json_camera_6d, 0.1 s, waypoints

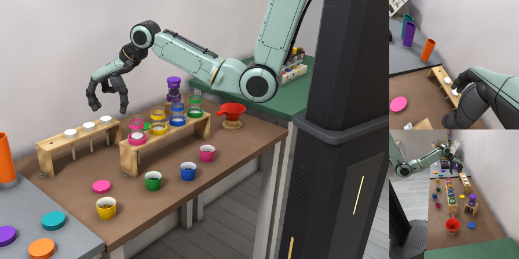R -262 -71 1239, -2 88 47, -96 -15 25, 70, tips 20 12 149, 31 100 150, 8 101 149, -13 48 80. Camera 733, 2 -88 -47
{"arm": {"position": [-0.262, -0.071, 1.239], "rotation": [-0.295, 0.445, -0.846, -0.955, -0.154, 0.253], "gripper": 0.070, "thumb": [0.020, 0.012, 0.149], "index": [0.031, 0.100, 0.150], "middle": [0.008, 0.101, 0.149], "ring": [-0.013, 0.048, 0.080]}}

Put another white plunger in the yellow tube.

{"arm": {"position": [-0.353, -0.050, 1.261], "rotation": [-0.290, 0.456, -0.842, -0.957, -0.158, 0.244], "gripper": 0.070, "thumb": [0.020, 0.012, 0.148], "index": [0.031, 0.099, 0.150], "middle": [0.008, 0.101, 0.149], "ring": [-0.013, 0.049, 0.079]}}
